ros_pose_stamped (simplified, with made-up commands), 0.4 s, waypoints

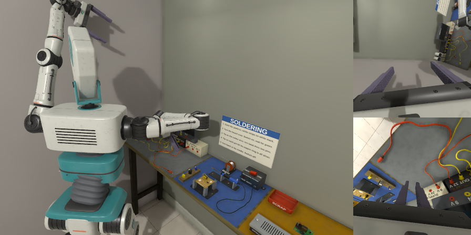R 350 -411 905, 7 -47 -88, 100 -1 9, 24. L 452 41 1616, 62 -64 -45, -51 10 -85, 128. Base. Camera -722 -426 1516, 94 2 -34, 4 -100 4
right_pose: {position: {x: 0.3504, y: -0.4110, z: 0.9046}, orientation: {x: 0.697, y: 0.674, z: -0.142, w: 0.199}}
right_gripper: {position: 0.0236}
left_pose: {position: {x: 0.4516, y: 0.0410, z: 1.6159}, orientation: {x: -0.436, y: 0.731, z: -0.511, w: 0.122}}
left_gripper: {position: 0.1280}
base: {forward: 0.0000, left: 0.0000, turn_left: 0.000}

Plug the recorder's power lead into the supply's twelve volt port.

right_pose: {position: {x: 0.2588, y: -0.3747, z: 0.8746}, orientation: {x: 0.846, y: 0.478, z: -0.198, w: 0.127}}
left_pose: {position: {x: 0.4514, y: 0.0404, z: 1.6161}, orientation: {x: -0.436, y: 0.728, z: -0.517, w: 0.118}}
